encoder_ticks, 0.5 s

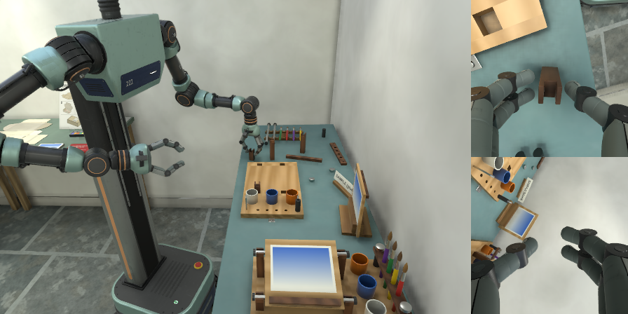R joints -55 62 135 -156 -12 159, 344 -182 310, 70 69 -19, -23 47 85, 26, tips 0 -22 146, 12 21 147, -12 21 147. L joints -5 25 94 25 -89 -4, 387 376 51, -1 0 -100, -99 11 1, 33, tips 0 26 145, 12 -24 146, -12 -24 147. Torso joints 865. Base. Camera 843 -909 767, -34 81 -48, 93 36 -6
1418,2752,3583,269,1910,3858,26,0,-22,146,12,21,147,-12,21,147,1988,2331,3117,2330,1040,1998,33,0,26,145,12,-24,146,-12,-24,147,865,0,0,2048

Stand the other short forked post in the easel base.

1418,2752,3583,269,1909,3858,26,0,-22,146,12,21,147,-12,21,147,1987,2329,3114,2327,1045,1997,22,0,21,145,12,-19,146,-12,-18,147,865,0,0,2048
